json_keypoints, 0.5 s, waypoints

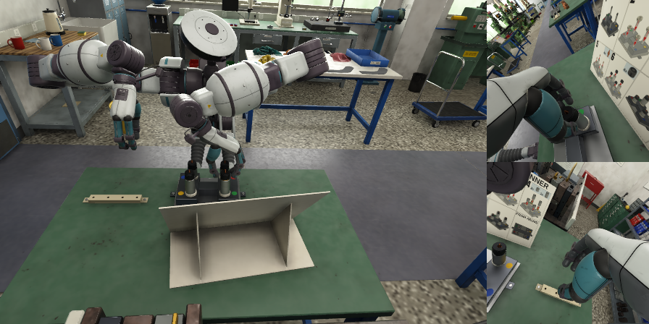R 650 -242 243, 0 0 -100, 100 -9 0, 40, tips 21 28 154, 34 87 155, 9 88 154. L 694 56 148, 0 0 -100, 17 -99 0, 38, tips 22 -28 153, 34 -88 154, 9 -86 154. Base. Camera 1422 32 717, -81 9 -58, 7 100 6
{"right": {"points": [649.1, -241.9, 363.2, 619.8, -239.3, 243.1, 679.2, -244.6, 243.4], "thumb": [21.3, 27.9, 153.7], "index": [33.8, 87.4, 154.9], "middle": [9.3, 88.4, 154.1]}, "left": {"points": [694.1, 56.1, 267.6, 699.3, 27.1, 147.7, 689.4, 84.5, 147.5], "thumb": [21.6, -28.4, 153.0], "index": [34.1, -87.6, 154.2], "middle": [8.8, -86.5, 154.3]}, "base": [0.0, 0.0, 0.000]}

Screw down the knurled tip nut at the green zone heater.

{"right": {"points": [649.3, -241.7, 363.4, 620.2, -239.1, 243.3, 679.2, -244.4, 243.5], "thumb": [21.4, 27.9, 153.8], "index": [33.8, 87.3, 155.0], "middle": [9.2, 88.4, 154.2]}, "left": {"points": [694.1, 56.4, 266.7, 694.9, 41.0, 146.8, 693.7, 71.2, 146.7], "thumb": [22.5, -40.8, 151.5], "index": [33.5, -78.1, 153.8], "middle": [8.9, -76.9, 152.9]}, "base": [-0.1, 0.1, 0.000]}
